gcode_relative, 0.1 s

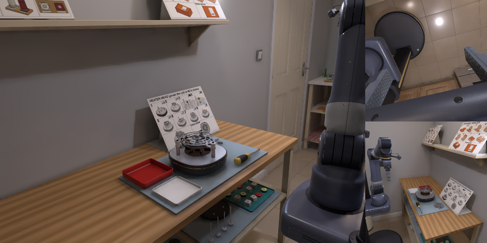R 157 -364 488, 0 0 -100, 0 -100 0, 110. Base. Camera -99 817 571, 67 -68 -31, -72 -69 -5

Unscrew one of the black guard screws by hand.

G91 G1 X-0.3 Y-0.4 Z-0.1
M100 (base) 1.3 4.7 -0.1
